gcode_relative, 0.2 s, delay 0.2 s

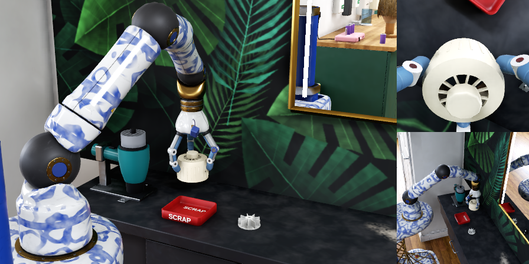R 558 -75 939, 0 -1 -100, 3 100 -1, 78, tips 0 -47 146, 42 24 147, -38 23 146. Base. Camera -781 -666 1481, 88 38 -30, 39 -92 0

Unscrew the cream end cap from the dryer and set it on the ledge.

G91 G1 X0.1 Y-0.1 Z-16.0 A0.0 B0.1 C-5.7 S62.8
M100 (index) 1.3 -0.8 0.0
